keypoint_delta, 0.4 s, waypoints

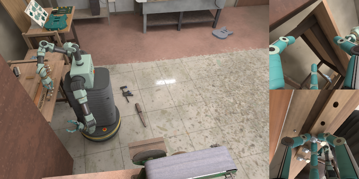R -897 1443 1306, 0 100 0, 100 0 10, 20, tips 0 -19 147, 17 10 147, -14 8 148. L -717 1710 1039, -82 -57 -6, 56 -82 11, 104, tips 0 60 146, 52 -30 147, -52 -30 147. Base. Camera 2339, -2 75 66, 100 3 0

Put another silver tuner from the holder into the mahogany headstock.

R500500501517500501481500497t500516493i482490490m516491490 L500500500502496500497504499t500500500i500500500m500500500 B500500500
